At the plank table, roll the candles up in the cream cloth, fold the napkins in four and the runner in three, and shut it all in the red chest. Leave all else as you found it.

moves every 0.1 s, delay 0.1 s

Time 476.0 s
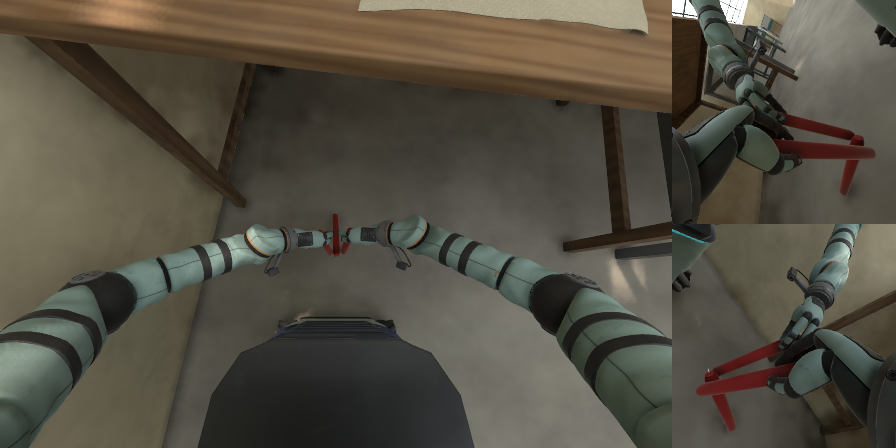C577 R510686285472594518404471502015t513525604i517552605m503555605e585601243 L491686285523593529403525498017t513477604i518447605m503448605e414600245 E500546

hold
hold
L501498499
hold
hold
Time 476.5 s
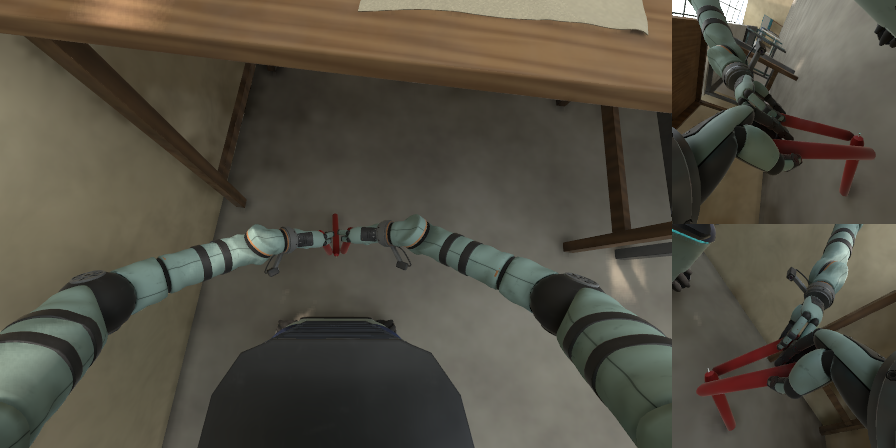C577 R510686285472594518404471502015t513525604i517551605m503555605e585601243 L491686285523593529403525498017t513477604i518447605m503448605e414600245 E500546

R500497501 L500497500
R500495503 L500495503499500499500
R500493505498500500500t501515495i500492497 L500493506498500499500
R499491508t501513496i500493498m501491496 L500491508498500500500
R499490511498500501500t501511497i499495498 L500489511498500500500
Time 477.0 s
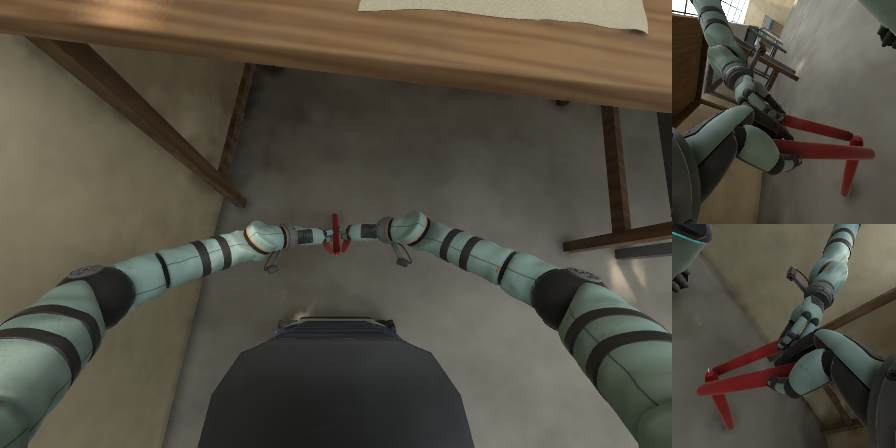C577 R510684288472595516404471503015t513525604i518551605m503555605e585600246 L491685288523594527403525498017t513477604i518447605m503448605e414598249 E500546

R499489512497500501500 L500489512497500499500
R499489513496500500500t501513497i499494498 L500489513497500499500
R500489513497500500500t501512497i500495498m501492496 L500489514497500500500
R500489514497501500500 L500490514496500500500
R499490514497501500500 L500490514497500499500
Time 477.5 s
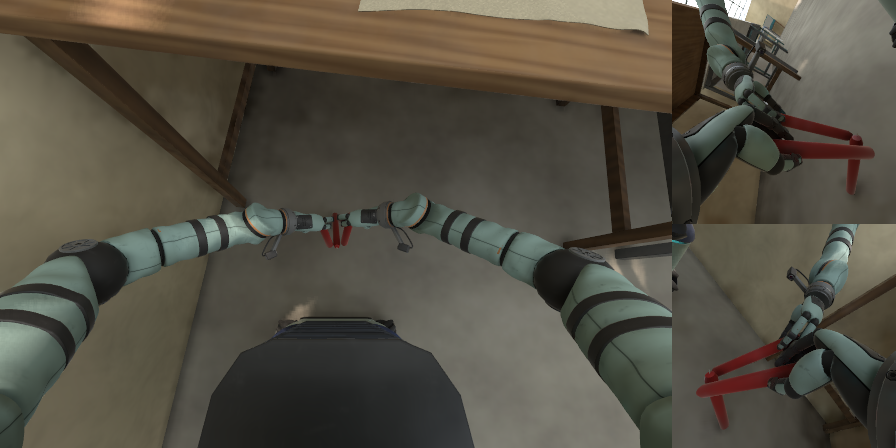C577 R510679295472596510404472505016t512524604i518551604m504555605e584596253 L491680295523595521403524496017t514477604i518447605m503448605e414593257 E500546

R499491514497500501500t503512497i499495499 L500490514497500499500
R500491514497500501500t503514496i499494499m500491496 L500491514497500499500
R499491513498500500500t504516495i499492498m500490496 L500492513497500500500
R499492511498500500500t504519494i499491497m500489495 L500493511498500500500
R500494508 L500494507
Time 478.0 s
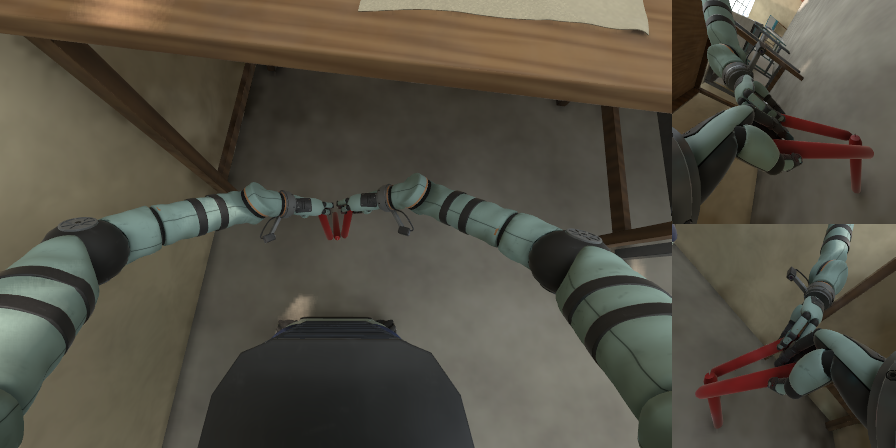C577 R510675303472596505404472506016t512525604i517551605m504555605e581593259 L491677302523596516403524495017t514477604i518447605m503448605e417589263 E500546

R500496504499500501500t504518494 L500495504499500500500
R500497502 L500497502
hold
hold
hold
